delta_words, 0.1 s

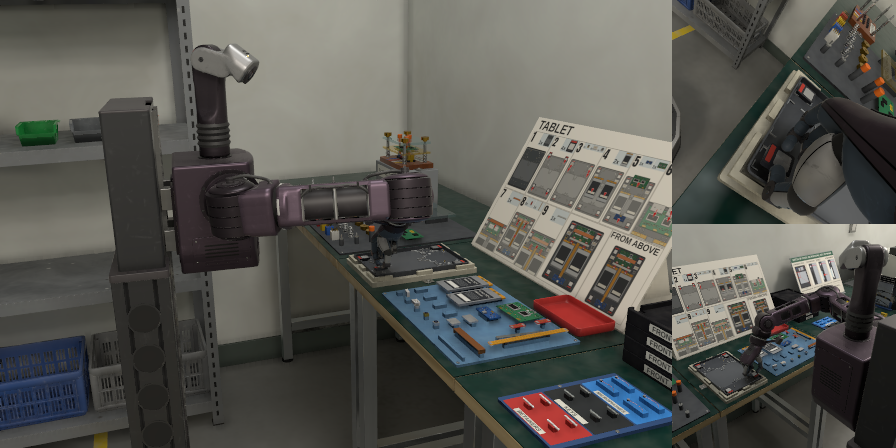R 93 538 1452, -1 99 -16, -29 14 94, 9, tips 15 24 91, 15 54 92, 6 37 54, -8 35 49, -18 34 44. Base. Camera 565, -1 28 96, 100 2 0

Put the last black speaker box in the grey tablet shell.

R left 1 down 1 tipleft 2 close 9t500505498i501495498m500500500r500500500l500500500
